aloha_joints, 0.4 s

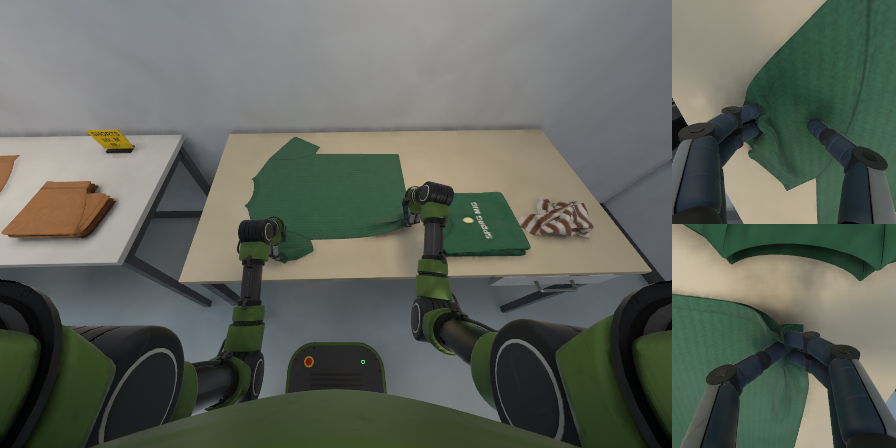R joints 9 14 93 15 -70 158, 612 -275 846, 0 0 -100, -98 -22 0, 0, tips 0 -6 141, 12 8 144, -12 10 145. L joints 0 -4 110 8 -68 168, 502 208 818, -1 0 -100, 98 -20 -1, 52, tips 0 35 145, 12 -34 146, -12 -34 146. Torso joints 614. Base. Head 0 57. Camera 102 0 1606, 54 0 -84, 0 -100 0
[0.005, -0.063, 1.926, 0.140, -1.183, 2.933, 0.41, 0.000, 0.035, 0.145, 0.012, -0.034, 0.146, -0.012, -0.034, 0.146, 0.152, 0.250, 1.629, 0.255, -1.226, 2.765, 0.00, 0.000, -0.006, 0.141, 0.012, 0.008, 0.144, -0.012, 0.010, 0.145, 0.614, 0.000, 0.000, 0.000, 0.001, 1.002]

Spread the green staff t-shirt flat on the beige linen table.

[0.006, -0.064, 1.923, 0.141, -1.182, 2.931, 0.10, 0.000, 0.014, 0.141, 0.012, -0.016, 0.144, -0.012, -0.016, 0.144, 0.152, 0.250, 1.631, 0.255, -1.228, 2.765, 0.00, 0.000, 0.012, 0.130, 0.012, -0.009, 0.135, -0.012, -0.009, 0.136, 0.614, 0.000, 0.000, 0.000, -0.001, 1.003]
